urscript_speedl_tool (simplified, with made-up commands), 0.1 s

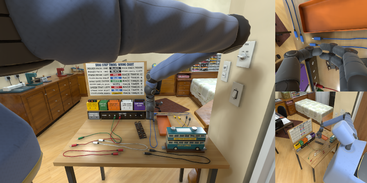R 91 499 880, 6 94 33, -17 34 -92, 0, tips 0 -8 157, 15 6 159, -15 5 160. Base. Camera 556, -1 31 95, 100 2 0

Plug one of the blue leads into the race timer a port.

speedl(in_tool([-0.005, -0.084, 0.054, 0.00, 0.01, 0.04]), a=5)
rq_move(255)
set_thumb([0.000, 0.000, 0.000])
set_index([0.000, 0.000, 0.000])
set_middle([0.000, 0.000, 0.000])
set_base([0.001, 0.000, 0.01])
